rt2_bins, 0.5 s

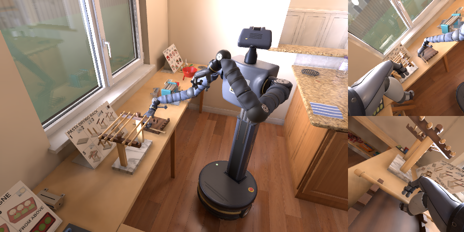R 472 -528 35, 31 15 -94, 85 40 34, 22, tips 15 28 125, 23 65 126, 6 65 126, -10 40 66, -22 39 60. L 393 -71 533, 0 0 -100, -36 93 0, 45, tips 15 -17 124, 24 -77 125, 6 -77 125, -10 -40 66, -21 -39 59. Base. Camera 1200 636 1059, -54 -63 -56, -76 65 0

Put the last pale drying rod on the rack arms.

0 129 128 124 128 128 128 227 128 133 128 128 123 128 128 124 128 128 128 128 128 128 128 128 128 128 128 128 128 134 128 128 128 128 128 128 128 128 128 128 128 128 128 128 128 128 128 128
